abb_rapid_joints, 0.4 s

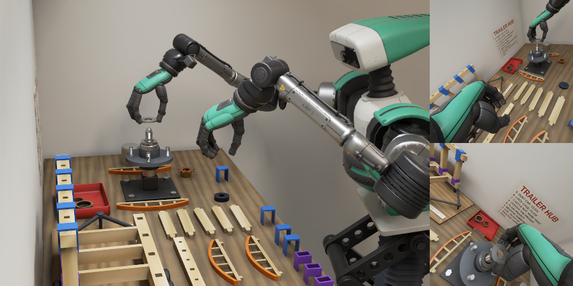R joints 96 26 -53 73 60 -85 19, 667 -107 1075, 3 1 -100, 94 34 3, 39, tips 16 20 124, 21 73 125, 4 74 125, -12 68 122, -28 70 109. L joints 114 79 -70 112 104 -80 27, 469 263 1115, -7 -25 -97, -97 25 0, 22, tips 15 -28 125, 21 -65 126, 4 -65 125, -13 -66 122, -27 -68 109. Torso joints 193. Base. Camera 497 1538 1541, -1 -95 -31, -100 0 2
T_ROB_R: MoveAbsJ [95.9,25.5,-52.6,73.4,60.2,-85.4,18.7], vmax, fine, tool0;
T_ROB_R: g_MoveTo 39.0;
T_ROB_R: Set_thumb [15.5,19.6,124.0];
T_ROB_R: Set_index [21.1,73.2,125.4];
T_ROB_R: Set_middle [3.9,74.0,125.2];
T_ROB_R: Set_ring [-12.3,67.9,121.7];
T_ROB_R: Set_little [-27.8,70.4,109.0];
T_ROB_L: MoveAbsJ [114.1,78.9,-70.4,111.8,103.5,-79.6,27.5], vmax, fine, tool0;
T_ROB_L: g_MoveTo 22.1;
T_ROB_L: Set_thumb [15.0,-28.4,124.6];
T_ROB_L: Set_index [21.0,-65.4,125.5];
T_ROB_L: Set_middle [3.9,-65.4,125.4];
T_ROB_L: Set_ring [-12.5,-65.9,121.5];
T_ROB_L: Set_little [-27.0,-68.3,109.2];
Set_torso [192.8];
Set_base [0.0,0.0,0.0];

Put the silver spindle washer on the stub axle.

T_ROB_R: MoveAbsJ [93.1,26.7,-52.9,75.8,59.3,-83.9,19.6], vmax, fine, tool0;
T_ROB_R: g_MoveTo 24.2;
T_ROB_R: Set_thumb [16.1,29.2,122.5];
T_ROB_R: Set_index [20.7,67.3,124.3];
T_ROB_R: Set_middle [4.1,69.6,124.2];
T_ROB_R: Set_ring [-12.3,68.6,121.7];
T_ROB_R: Set_little [-27.7,70.8,109.0];
T_ROB_L: g_MoveTo 22.5;
T_ROB_L: Set_thumb [15.1,-27.6,124.5];
T_ROB_L: Set_index [21.1,-65.7,125.7];
T_ROB_L: Set_middle [3.9,-65.8,125.4];
T_ROB_L: Set_ring [-12.6,-65.9,121.6];
T_ROB_L: Set_little [-27.0,-68.1,109.2];
Set_base [0.0,0.1,0.0];
